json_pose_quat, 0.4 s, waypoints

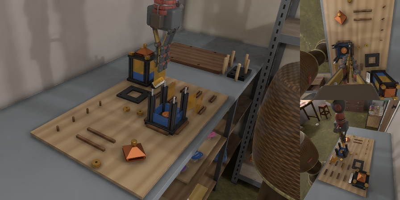R 474 250 220, 0 0 -100, 99 15 0, 2. Camera -21 871 546, 56 -66 -50, -74 -67 5
{"arm": {"position": [0.474, 0.250, 0.220], "rotation": [0.000, -0.650, -0.760, 0.000], "gripper": 0.002}}

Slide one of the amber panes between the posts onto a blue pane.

{"arm": {"position": [0.474, 0.250, 0.184], "gripper": 0.000}}
